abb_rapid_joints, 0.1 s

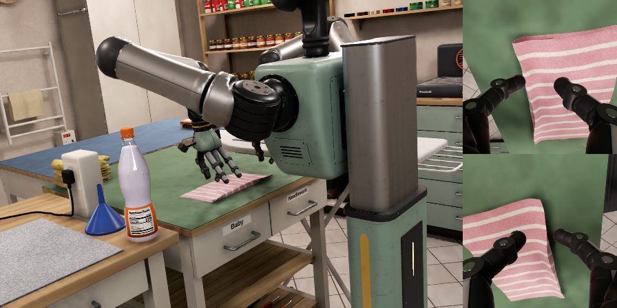R joints 125 47 -118 136 -68 14 5, 393 -185 933, 3 9 -100, -99 15 -1, 29, tips 0 -24 145, 23 103 129, 0 23 147, -23 103 129. L joints 116 23 -108 120 -66 17 -2, 421 42 935, -2 -9 -100, 99 -16 0, 30, tips 0 25 145, 23 -101 131, 0 -23 146, -23 -103 129. Torso joints 664. Base. Camera -626 1034 1347, 67 -70 -24, -73 -67 -10
T_ROB_R: MoveAbsJ [125.0,47.4,-117.8,135.9,-67.6,13.9,5.0], vmax, fine, tool0;
T_ROB_R: g_MoveTo 29.4;
T_ROB_R: Set_thumb [0.0,-24.5,145.1];
T_ROB_R: Set_index [23.0,102.6,129.2];
T_ROB_R: Set_middle [0.0,22.6,146.6];
T_ROB_R: Set_ring [-23.0,102.5,129.2];
T_ROB_L: MoveAbsJ [116.1,23.0,-107.7,120.0,-66.5,17.4,-1.5], vmax, fine, tool0;
T_ROB_L: g_MoveTo 30.3;
T_ROB_L: Set_thumb [0.0,24.7,144.5];
T_ROB_L: Set_index [23.0,-101.0,130.7];
T_ROB_L: Set_middle [0.0,-23.3,146.2];
T_ROB_L: Set_ring [-23.0,-102.6,129.2];
Set_torso [663.6];
Set_base [0.0,0.0,0.0];

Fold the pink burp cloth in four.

T_ROB_R: MoveAbsJ [124.6,45.9,-116.3,136.6,-67.8,13.5,15.4], vmax, fine, tool0;
T_ROB_R: g_MoveTo 30.1;
T_ROB_R: Set_thumb [0.0,-25.0,144.5];
T_ROB_R: Set_index [23.0,102.9,129.2];
T_ROB_R: Set_middle [0.0,23.5,146.4];
T_ROB_R: Set_ring [-23.0,102.9,128.8];
T_ROB_L: MoveAbsJ [116.2,20.6,-108.8,113.9,-66.3,19.9,-13.1], vmax, fine, tool0;
T_ROB_L: g_MoveTo 30.9;
T_ROB_L: Set_thumb [0.0,25.6,144.4];
T_ROB_L: Set_index [23.0,-103.2,128.5];
T_ROB_L: Set_middle [0.0,-24.0,146.2];
T_ROB_L: Set_ring [-23.0,-102.5,129.0];
Set_base [0.1,0.0,0.0];
